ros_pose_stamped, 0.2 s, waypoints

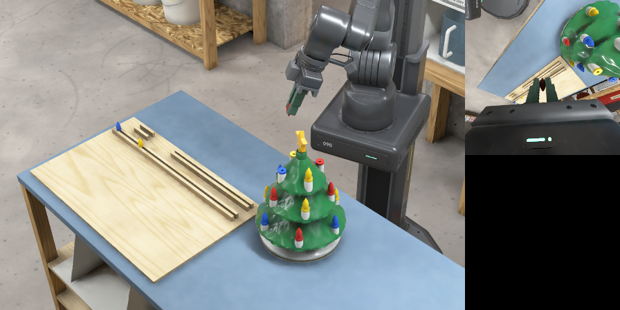R 421 -61 244, 19 -29 -94, 84 54 0, 12. Base. Camera 1756 582 1298, -67 -41 -63, -49 87 -4
pose: {position: {x: 0.4207, y: -0.0608, z: 0.2441}, orientation: {x: 0.470, y: 0.865, z: -0.084, w: 0.154}}
gripper: {position: 0.0118}
base: {forward: 0.0000, left: 0.0000, turn_left: 0.000}

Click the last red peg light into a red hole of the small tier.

pose: {position: {x: 0.4474, y: -0.0148, z: 0.2504}, orientation: {x: 0.431, y: 0.885, z: -0.077, w: 0.158}}
gripper: {position: 0.0000}
